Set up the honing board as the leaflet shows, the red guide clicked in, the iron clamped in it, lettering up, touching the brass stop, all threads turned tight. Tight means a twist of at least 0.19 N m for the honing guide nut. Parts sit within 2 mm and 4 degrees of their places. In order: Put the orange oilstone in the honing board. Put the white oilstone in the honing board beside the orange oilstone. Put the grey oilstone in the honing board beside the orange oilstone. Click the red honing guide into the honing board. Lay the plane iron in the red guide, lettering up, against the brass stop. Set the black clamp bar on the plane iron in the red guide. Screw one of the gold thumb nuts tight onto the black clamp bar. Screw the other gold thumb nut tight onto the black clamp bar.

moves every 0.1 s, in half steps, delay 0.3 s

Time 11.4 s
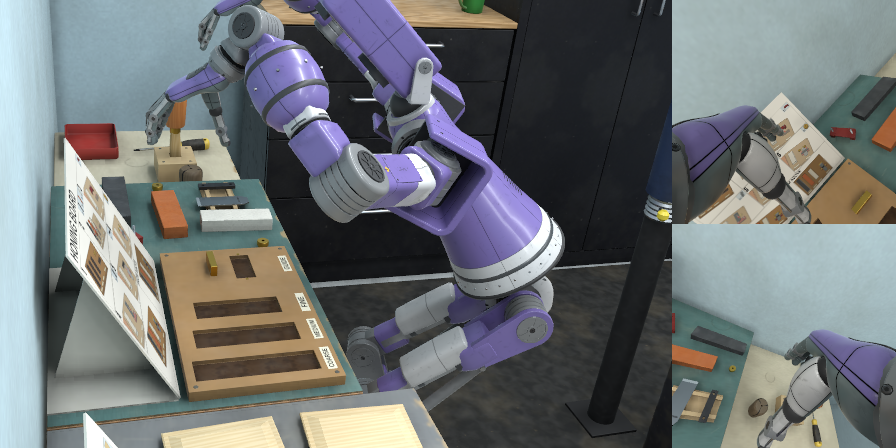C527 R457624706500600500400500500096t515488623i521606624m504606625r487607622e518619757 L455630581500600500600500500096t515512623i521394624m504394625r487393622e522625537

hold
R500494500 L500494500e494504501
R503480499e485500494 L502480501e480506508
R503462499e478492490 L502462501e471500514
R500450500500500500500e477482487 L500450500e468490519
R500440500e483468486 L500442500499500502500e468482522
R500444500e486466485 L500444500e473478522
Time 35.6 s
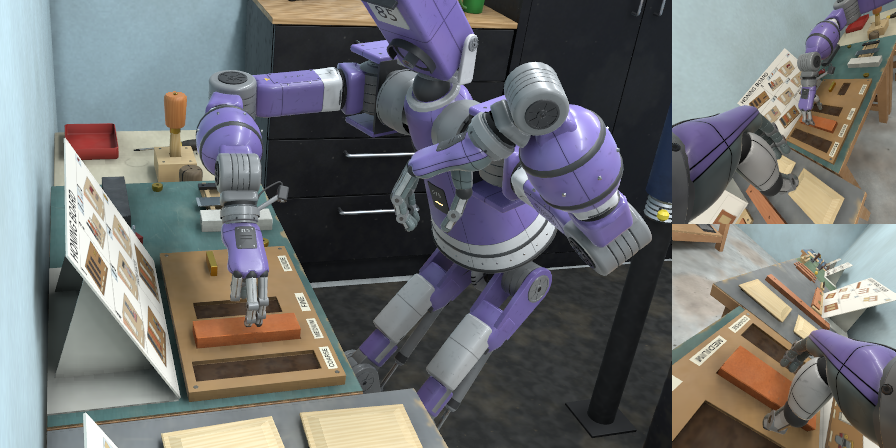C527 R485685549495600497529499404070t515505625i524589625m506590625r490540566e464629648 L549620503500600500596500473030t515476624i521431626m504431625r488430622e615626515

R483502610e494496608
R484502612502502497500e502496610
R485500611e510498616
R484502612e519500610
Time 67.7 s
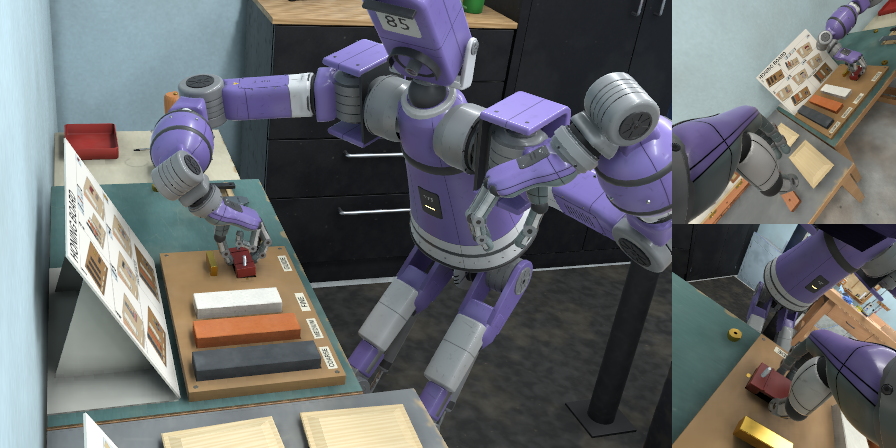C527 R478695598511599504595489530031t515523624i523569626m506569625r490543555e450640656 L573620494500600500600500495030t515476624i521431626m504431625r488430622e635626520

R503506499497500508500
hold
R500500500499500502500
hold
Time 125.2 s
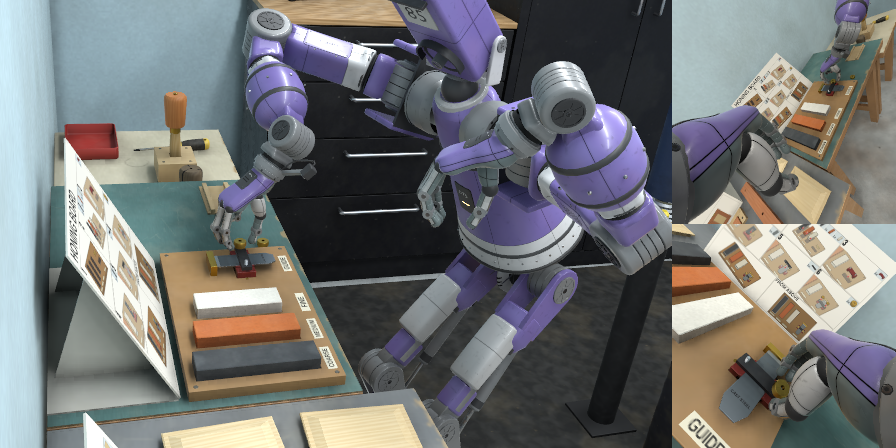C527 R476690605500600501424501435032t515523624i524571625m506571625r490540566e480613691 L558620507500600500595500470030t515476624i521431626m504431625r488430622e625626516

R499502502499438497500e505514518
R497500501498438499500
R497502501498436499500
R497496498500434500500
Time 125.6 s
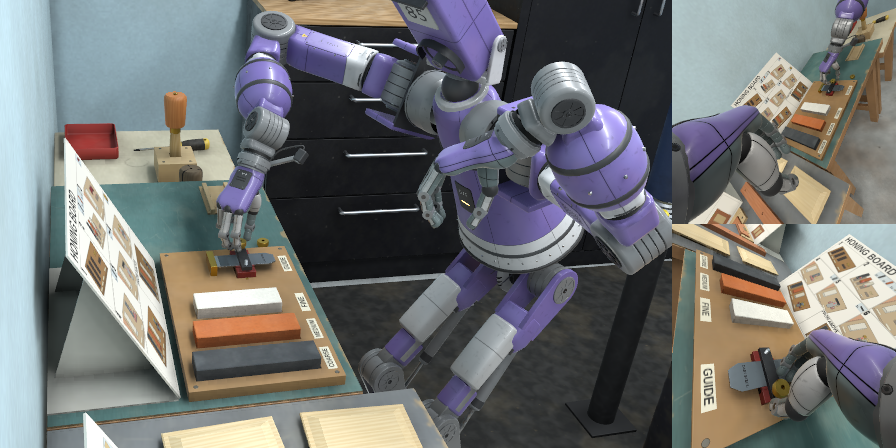C527 R476691605500600501462501407032t515523624i524571625m506571625r490540566e481615698 L558620507500600500595500470030t515476624i521431626m504431625r488430622e625626516

R499500497500426500500
R501500498500420500500
R502502501498410499500
R500500500498398499500e482532434
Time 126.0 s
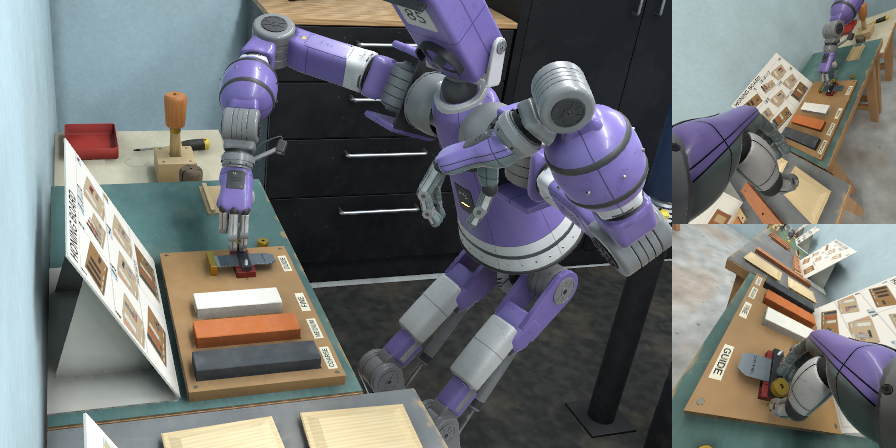C527 R476690605500600501512501401032t515523624i524571625m506571625r490540566e481620698 L558620507500600500595500470030t515476624i521431626m504431625r488430622e624627516

R500500500501392498500
R501500498500388500500e485516398
R501502498500384500500
R500500500502384501500e500504391
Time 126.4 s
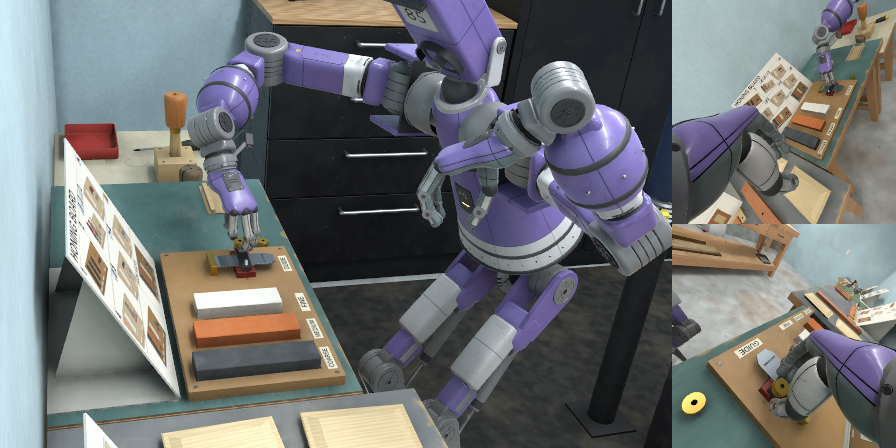C527 R476690605500600500570500429032t515523624i524571625m506571625r490540566e477627686 L558620507500600500595500470030t515476624i521431626m504431625r488430622e625626516

R500502500503386502500e508490394
R500500500501384503500
R498500499502386501500e516488416
R497500501502386504500
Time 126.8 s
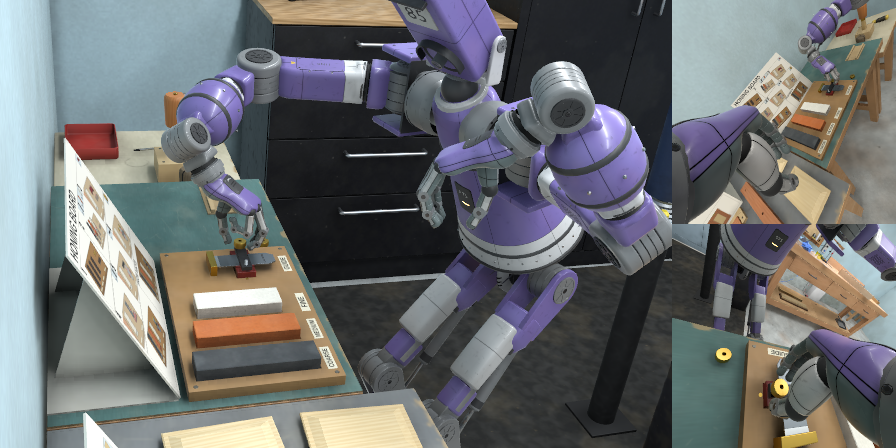C527 R476690605501600499600499491032t515523624i524571625m506571625r490540566e476629670 L558620507500600500595500470030t515476624i521431626m504431625r488430622e625626516

R497500501502384504500e516480445
R499500502502390504500
R497498501502428504500
R497500501501472503500
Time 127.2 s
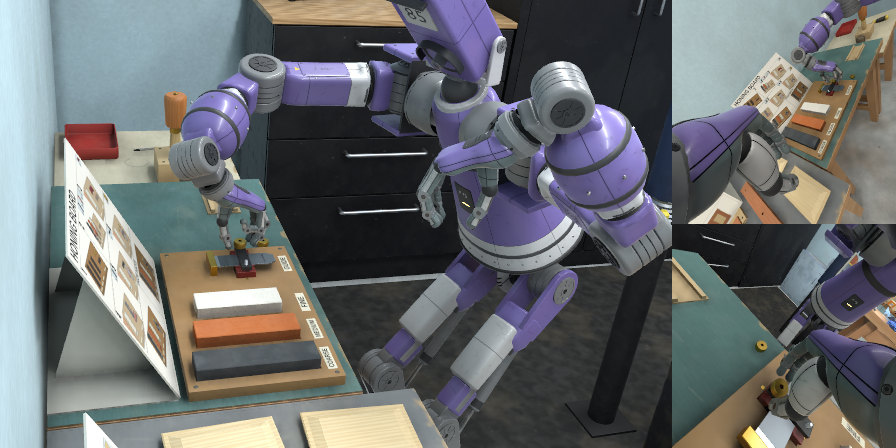C527 R476691605501600499569500572032t515523624i524571625m506571625r490540566e480626651 L558620507500600500595500470030t515476624i521431626m504431625r488430622e624626516

hold
hold
Rt500502500i500498500m500498500
Rt500507500i500492500m500492500
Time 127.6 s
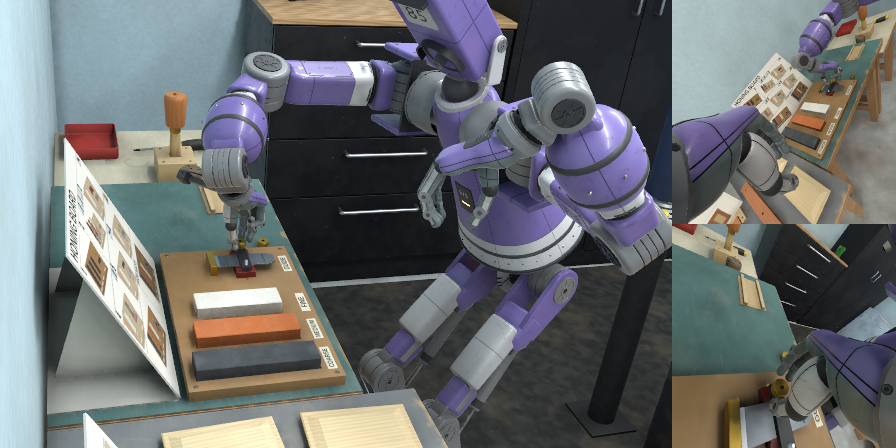C527 R476690605501600500533500594032t515523624i524571625m506571625r490540566e481624649 L558620507500600500595500470030t515476624i521431626m504431625r488430622e625626516

Rt500501500i500499500m500499500
Rt500505499i500498499m500498499r500500499
Rt500502500i500496500m500496500r500500501
Ri500496500m500496500
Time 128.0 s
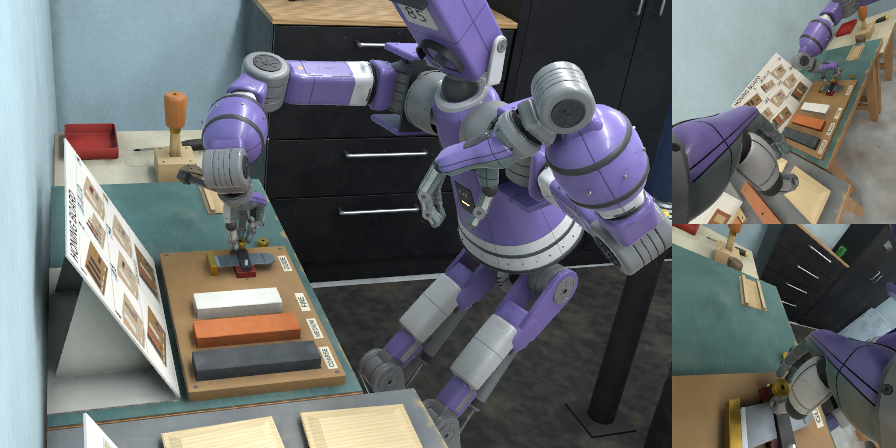C527 R476691605500600500533500594025t515527624i524567625m506567625r490540566e481624649 L558620507500600500595500470030t515476624i521431626m504431625r488430622e625626516

Rt500497501i500497501m500496501r500500501
Rt500501500i499500500m500499500
Rt500506499i499498499m500498499r500500498
Rt500505499i500499499r500500497
R500500500500502500500i500498499m500498499r500500497
R500502500500514500500t500504499i500497500m500497499r500500497
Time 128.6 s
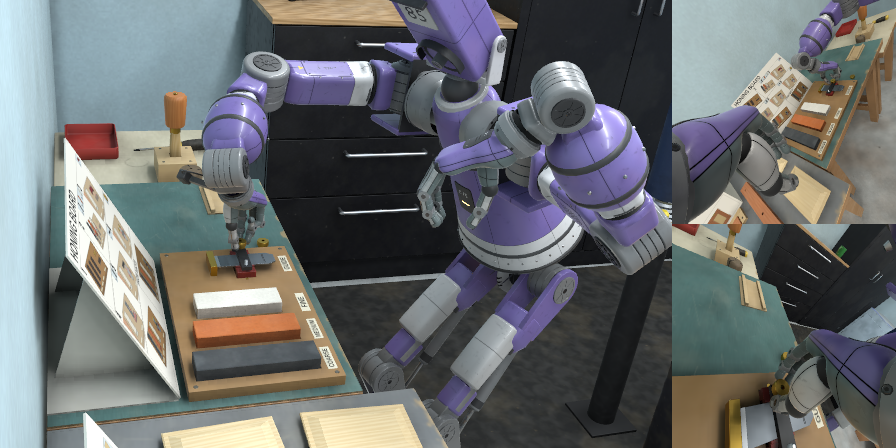C527 R476690605500600500533500594020t515528624i523563625m506564625r490540566e481624649 L558620507500600500595500470030t515476624i521431626m504431625r488430622e625626516

R500502500500534500500r500500497
R500502500500568500500e495508511
R500502500500596500500t501505499r500501498
R500502500500608500500e487510547
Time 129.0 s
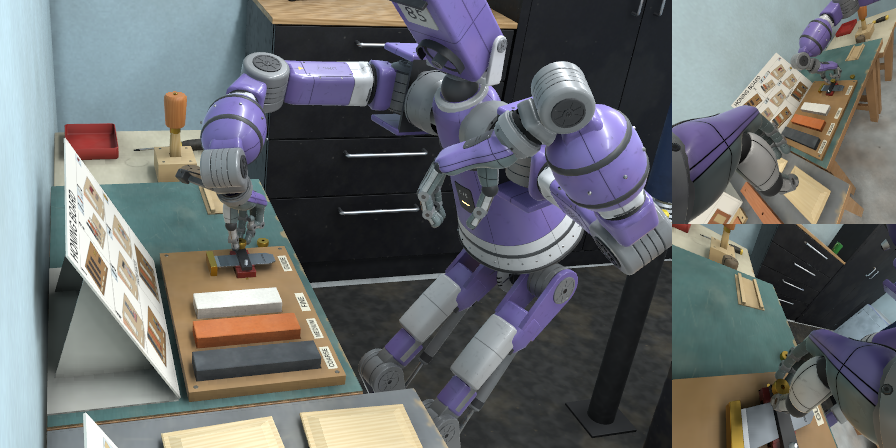C527 R476691605500600500539500592019t515529624i524563625m506563625r490540562e481625649 L558620507500600500595500470030t515476624i521431626m504431625r488430622e625626516

R499502502500610500500t502506499i499497499m500496499r500501498
R499502502500614500500r500501498e485506579
R500502500500614500500
R500502500500614500500r500501499e495494603
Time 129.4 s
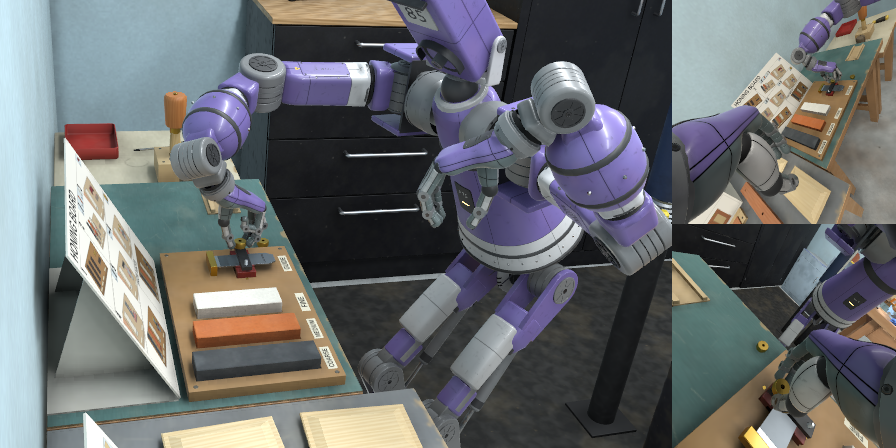C527 R476691605500600500587500549019t515529624i524563626m506563625r490541560e479627654 L558620507500600500595500470030t515476624i521431626m504431625r488430622e625626516

R499502502497610501500
R499502502497608501500
R499502502497600501500e512484593
R499502502500590500500
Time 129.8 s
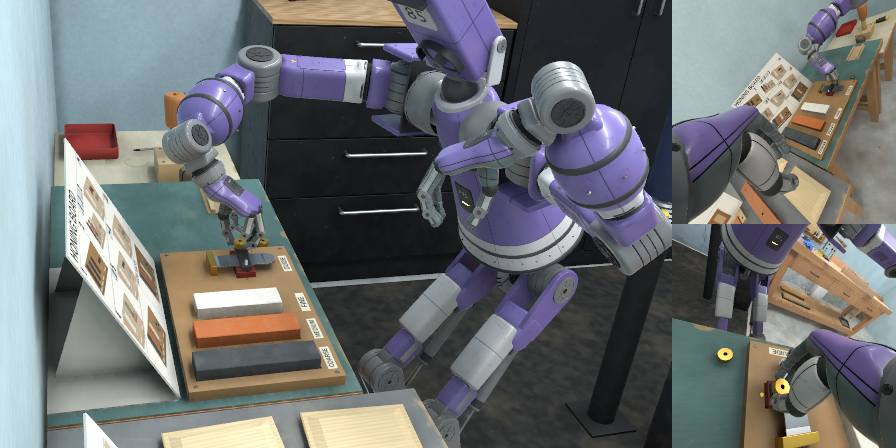C527 R476691605500600501593501462018t516529624i523563625m507563625r490542558e476627677 L558620507500600500595500470030t515476624i521431626m504431625r488430622e625626516

R500502500500582500500
R500502500499574502500
R500500500499570502500e514464536 Le501500498
R499502502499568502500 Le491506499
